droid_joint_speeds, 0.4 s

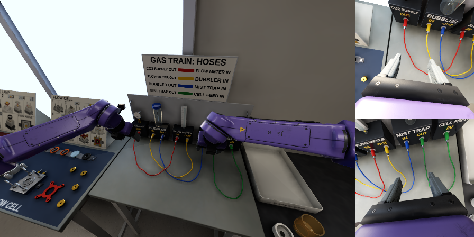R joints 128 32 68 112 69 89 56, 500 -80 1025, 41 -4 -91, -10 -100 0, 70. L joints 126 68 68 114 64 90 13, 532 288 1024, 42 -3 -91, -9 -100 0, 70. Torso joints 692. Base. Camera 138 10 1426, 82 10 -57, 12 -99 0

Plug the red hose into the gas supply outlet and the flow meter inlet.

done
